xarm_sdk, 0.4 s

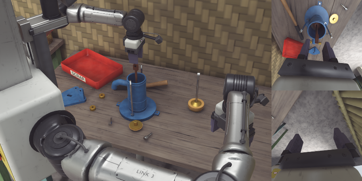R 461 -401 357, 0 0 -100, 0 -100 0, 94. L 565 191 293, 0 0 -100, -86 -51 0, 40. Base. Camera -156 -812 1083, 46 64 -62, 80 -60 -4
right.set_servo_cartesian([461.2, -401.2, 357.2, 179.8, 0.0, 0.0])
right.set_gripper_position(850)
left.set_servo_cartesian([565.0, 191.1, 292.8, -180.0, -0.1, -59.4])
left.set_gripper_position(361)
base.move(0.0, 0.0, 0.0)

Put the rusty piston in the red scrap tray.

right.set_servo_cartesian([461.0, -400.6, 357.1, 179.9, 0.0, 0.0])
left.set_servo_cartesian([564.3, 192.6, 284.3, -179.9, -0.3, -59.4])
base.move(0.1, -0.1, 0.0)
